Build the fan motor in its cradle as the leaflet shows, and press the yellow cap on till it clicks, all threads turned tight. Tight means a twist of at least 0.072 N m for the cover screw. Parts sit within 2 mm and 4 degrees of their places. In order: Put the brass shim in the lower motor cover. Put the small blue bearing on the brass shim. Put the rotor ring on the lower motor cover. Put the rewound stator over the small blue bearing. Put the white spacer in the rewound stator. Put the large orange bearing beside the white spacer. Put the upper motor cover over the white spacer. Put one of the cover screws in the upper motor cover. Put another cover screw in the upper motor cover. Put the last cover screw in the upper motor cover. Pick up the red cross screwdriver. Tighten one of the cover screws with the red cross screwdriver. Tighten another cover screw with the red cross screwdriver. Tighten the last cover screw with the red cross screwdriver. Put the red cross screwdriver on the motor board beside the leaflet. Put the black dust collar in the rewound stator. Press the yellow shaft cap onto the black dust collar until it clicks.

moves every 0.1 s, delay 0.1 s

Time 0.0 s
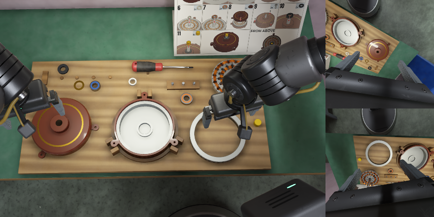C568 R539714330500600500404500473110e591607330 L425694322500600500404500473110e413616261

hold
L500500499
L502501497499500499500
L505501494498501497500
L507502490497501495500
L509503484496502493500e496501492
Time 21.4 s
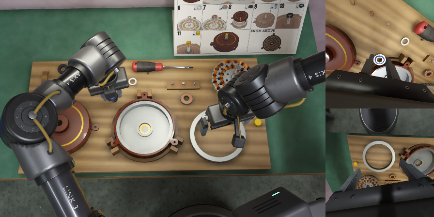C568 R538731330500600500404500472110e591624331 L461755361500600501597500526034e432667310

L544499459e504491499
L541501463
L534503469
L524505478
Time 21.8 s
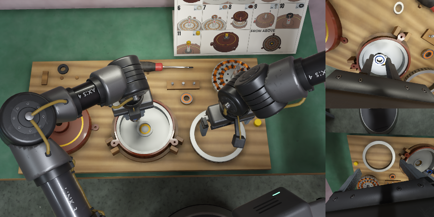C568 R539731330500600500404500472110e591624331 L478755345500600501597500525034e433663309

L514505487
L507504494
hold
hold
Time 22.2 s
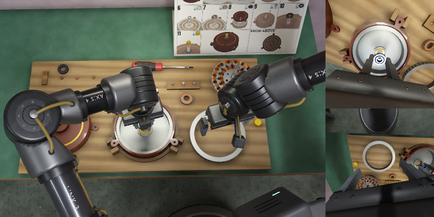C568 R539731330500600500404500472110e591624331 L483756340500600500597500526034e435664311

hold
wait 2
L500503500
L500507500
L500512500
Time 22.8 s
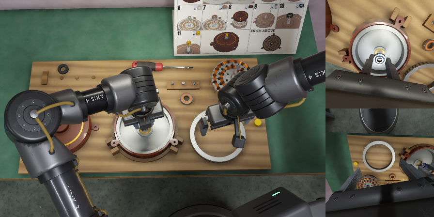C568 R539731330500600500404500472110e591623331 L483757340500600500597500526034e435665311

L500514500
L500513500
L500511500
L500509500
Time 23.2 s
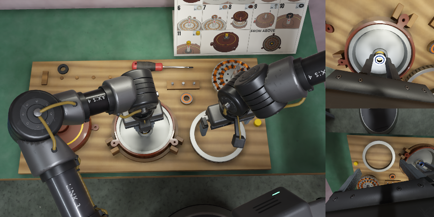C568 R539731330500600500404500472110e591623331 L483763340500600500597500526034e435668312

L500507500
L501506500
L500505500
hold
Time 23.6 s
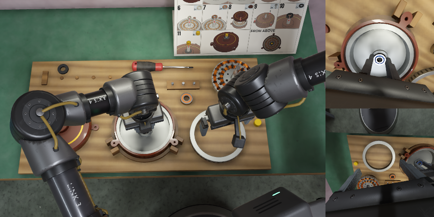C568 R539731330500600500404500472110e591623331 L483766341500600500597500526034e435671313

hold
hold
L500501500500500500510
hold
hold
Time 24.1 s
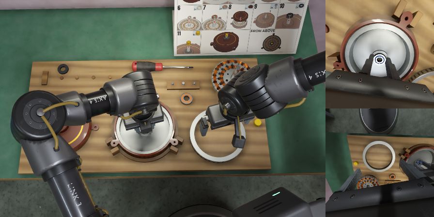C568 R539731330500600500404500472110e591623331 L483766341500600500597500526042e435671313

hold
R501501501500502500460
R502502502500506500460
R505503504500514500460
R508505507500524500460
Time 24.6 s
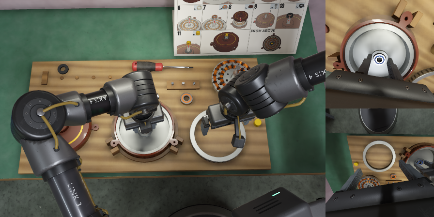C568 R539731330500600500403500476097e591624331 L483766341500600500597500526044e435671313

R512508510500532500460
R514510513500539500467e511507509
R515511513500542500500e511507508 L500499500
R515510513500543500500e512507508 L500497500
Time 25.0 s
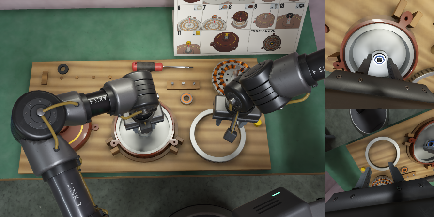C568 R543734334500600500402500518043e595626334 L483766341500600500597500526044e435671313

R516510513500543500500 L500491500
R516510513500543500500 L502484499
R516511513500544500500e516516515 L508480500500499500493
R515511513501543500500e517518516 L516481501
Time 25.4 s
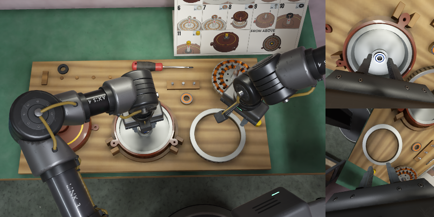C568 R549738339500600499429500571037e600630338 L483762340500600500597500526044e435669312

R516511513500543500500 L528484501500498500500
R516511514500543500500 L541488501500498500500
R516510514500543500500e517517511 L550492501500497500500e543493515
R516510513500543500500e519519512 L555494502500497500500
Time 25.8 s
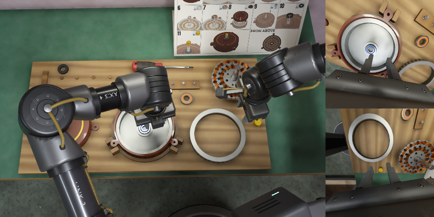C568 R556743345500600500482500598037e608637344 L494756341500600500596500528037e443665315

R516510513500544500500 L556495502500496500500
R516511513500543500500 L555496502500496500500
R515511513500543499500 L553496501500497500500
R515510513501543499500e516518508 L547496501500498500500
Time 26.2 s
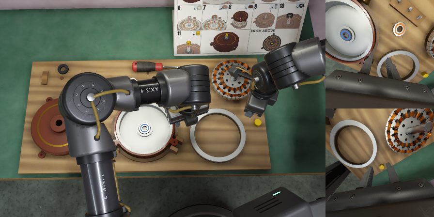C568 R562747350499600499542501591037e615644348 L516754342500600500594500533037e463663321

R514510512501541500500e518520508 L537497501500498500500
R513509511500537500500 L525498501
R510507509500529500500 L514498501500499499500
R506504506500520500500 L505499500
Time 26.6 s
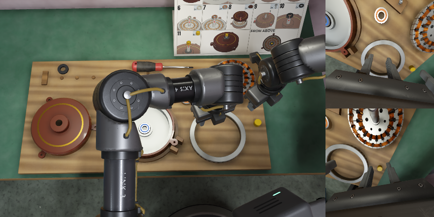C568 R568751355500600500584500554037e622651351 L532752342499600500593501536037e478664322

R503502502500511500500
R501501501
hold
hold
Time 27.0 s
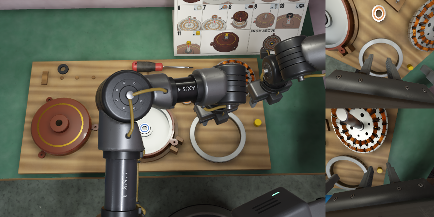C568 R570752357500600500593501536037e624653351 L533752342500600500593500536037e478664322

L500500500
B499500501
B492500511
B479499528
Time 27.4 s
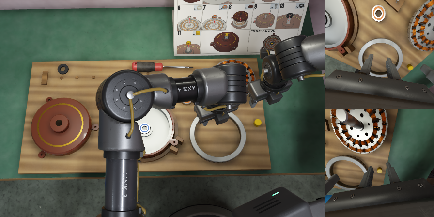C568 R570753357500600500593501536037e624653351 L533752342500600500593500536037e478664322

L499499497 B468499543
R498497495 B465499546
B473499536
B485500520
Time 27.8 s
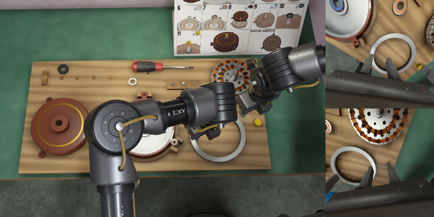C568 R560752347500600500589500546037e615653348 L525752329500600500589500546037e473664304

hold
R502503506
hold
L500498497
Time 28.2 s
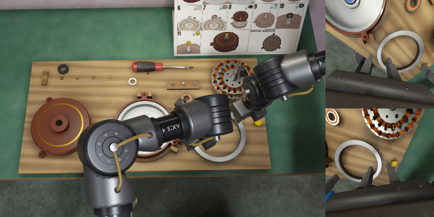C568 R557753345500600499587501549037e611653347 L523753325500600500587500549037e471664297

hold
hold
hold
hold
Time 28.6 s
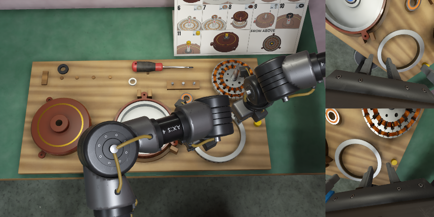C568 R557752344500600500587500549037e612653347 L523752324500600500587500549037e472664297

hold
hold
R499505500 L499505500
R499512501 L499512501
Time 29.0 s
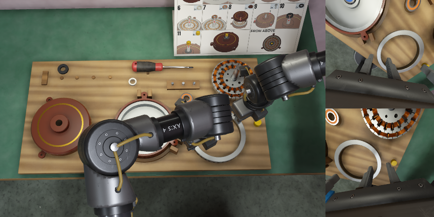C568 R558752344500600500587500549037e612653347 L523752325500600500587500549037e472664297

R498520502 L498521503
R498525502 L497525503
R498525501 L497525502
R498522500 L498521500
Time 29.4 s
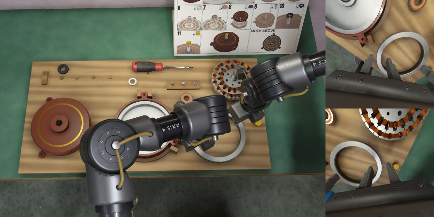C568 R557759345500600500587500549037e610658349 L523760326500600500587500549037e472669299

R499515500 L499515500
R500509500 L500509500
hold
hold
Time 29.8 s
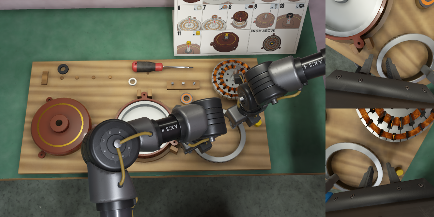C568 R556766345500600500587501549037e608663351 L522766326500600500587500549037e471674300

hold
hold
R500500500500500500463 L500500500500500500463
hold
hold
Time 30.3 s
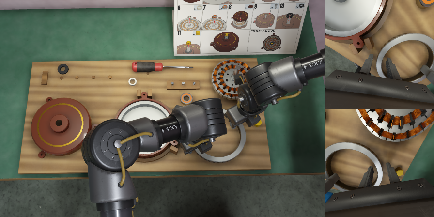C568 R557766345500600500587501549037e608663351 L522766326500600500587500549037e472674300

hold
hold
hold
R500499500
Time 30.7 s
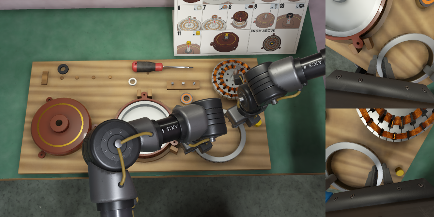C568 R556766345500600500587501549015e608663351 L522766326500600500587500548016e472674300

R500497500 L499497499
R500494500 L499494499
R499487500 L498487499
R498481500 L497481499
R493476500e497481493 L492476499
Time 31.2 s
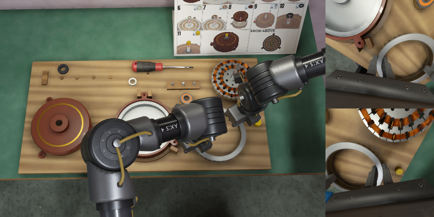C568 R556765345499600499587501549015e608662351 L522765326500600500588500548016e471673300

R487475500e491480492 L486475500
R477477502 L476478501
R469483502 L468483502
R463490503 L463490502
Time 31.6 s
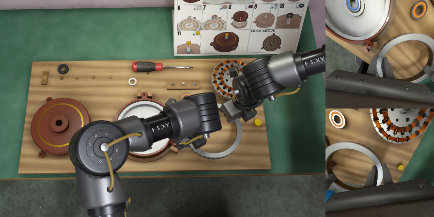C568 R550755345500600499587501549015e605655348 L516755326500600500588500548016e467666297

R461495503 L460495502
R460497503 L459497502
R460497503 L459497502e472495488
R460497502 L459497502e473494487
